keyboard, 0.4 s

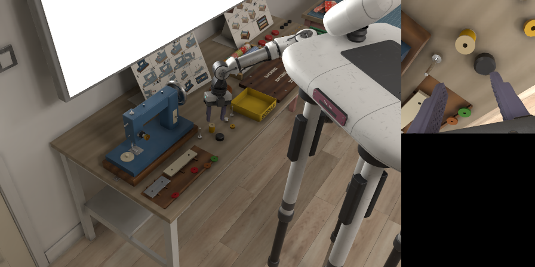R 68 1164 1411, -8 98 -19, 95 14 30, 54. Base. Camera 1266, 0 66 75, 100 0 0

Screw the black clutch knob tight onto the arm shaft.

> d19 f28 s17 i9 q4 l4
